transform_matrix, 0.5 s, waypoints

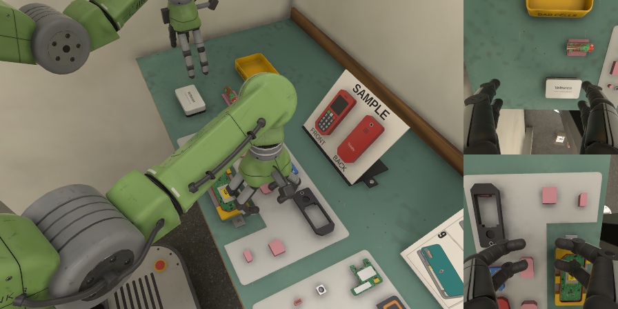R 421 -72 31, -1 -12 -99, -100 -1 1, 41, tips 18 -28 131, 18 28 131, -18 28 131, -18 -28 131. L 418 365 105, 0 0 -100, 0 -100 0, 126, tips 18 74 147, 18 -74 147, -18 -74 147, -18 74 147. Base. Camera 234 -349 605, 24 57 -79, 91 -41 -1
right matrix: 0.006 -1.000 -0.005 0.421 -0.993 -0.005 -0.121 -0.072 0.121 0.006 -0.993 0.031; gripper: 0.041; thumb: 0.018 -0.028 0.131; index: 0.018 0.028 0.131; middle: -0.018 0.028 0.131; ring: -0.018 -0.028 0.131
left matrix: 1.000 0.000 -0.001 0.418 0.000 -1.000 -0.001 0.365 -0.001 0.001 -1.000 0.105; gripper: 0.126; thumb: 0.018 0.074 0.147; index: 0.018 -0.074 0.147; middle: -0.018 -0.074 0.147; ring: -0.018 0.074 0.147
base: 0.000 0.000 0.000

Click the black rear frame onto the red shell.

right matrix: -0.001 -1.000 -0.002 0.508 -1.000 0.001 -0.003 -0.126 0.003 0.002 -1.000 0.024; thumb: 0.018 -0.029 0.131; index: 0.018 0.029 0.131; middle: -0.018 0.027 0.131
left matrix: 1.000 0.000 -0.002 0.418 0.000 -1.000 -0.001 0.365 -0.002 0.001 -1.000 0.105
